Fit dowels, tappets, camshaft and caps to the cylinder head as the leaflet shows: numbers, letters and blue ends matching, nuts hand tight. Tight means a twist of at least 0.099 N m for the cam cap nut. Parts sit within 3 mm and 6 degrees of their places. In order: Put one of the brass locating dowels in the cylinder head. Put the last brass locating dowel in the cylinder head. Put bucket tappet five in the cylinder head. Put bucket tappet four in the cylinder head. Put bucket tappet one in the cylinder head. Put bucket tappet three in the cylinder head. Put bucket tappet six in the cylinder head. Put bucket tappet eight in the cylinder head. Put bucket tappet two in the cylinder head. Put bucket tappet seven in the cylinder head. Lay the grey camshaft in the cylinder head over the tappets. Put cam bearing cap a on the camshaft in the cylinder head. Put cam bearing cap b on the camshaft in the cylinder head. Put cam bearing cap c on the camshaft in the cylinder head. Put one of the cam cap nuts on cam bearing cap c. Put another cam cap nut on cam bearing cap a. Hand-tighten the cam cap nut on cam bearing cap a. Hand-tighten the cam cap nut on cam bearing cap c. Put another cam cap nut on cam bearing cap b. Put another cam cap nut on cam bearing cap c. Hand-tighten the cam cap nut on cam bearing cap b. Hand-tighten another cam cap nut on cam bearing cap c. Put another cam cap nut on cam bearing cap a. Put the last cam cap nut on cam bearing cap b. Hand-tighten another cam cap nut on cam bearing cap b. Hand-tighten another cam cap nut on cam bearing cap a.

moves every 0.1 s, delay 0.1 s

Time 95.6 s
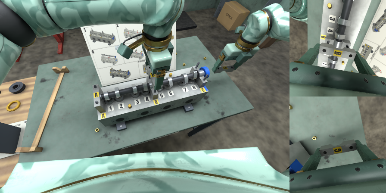C561 R593601348500600500600500507089e624533283 L507579316500600500473500596089e435527308 E497561

R466461485500535500500
R464464484500537501500
R462466483500539500500
R461468482499541500500
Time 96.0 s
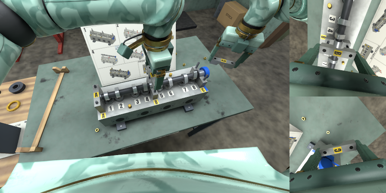C561 R579585341500600501590500456089e624529284 L507579316500600500473500596089e435527308 E497561

R459474481499542501500
R460482482500541501500e488495514
R467499485500534500500
R477513489500524500500
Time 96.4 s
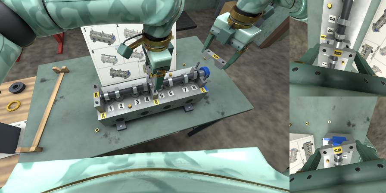C561 R562574334500600501549501413089e619526289 L507579316500600500473500596089e435527308 E497561

R488513494500512501500
R496505497500504501500
hold
hold
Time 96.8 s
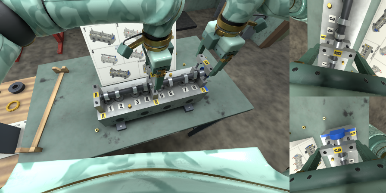C561 R556578331500600501528501404089e617528291 L507579316500600500473500596089e435527308 E497561

R500500499 L500502500
R501501499499501500500 L501505500
R501502499 L501506500
R501502499 L500506499
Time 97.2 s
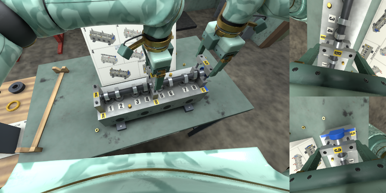C561 R556578331500600500528500404089e617529291 L507580316500600500473500596089e435528308 E497561

R500502499 L499508499
R500504499 L499511499
R500507499 L500514500
R500511499 L500516500
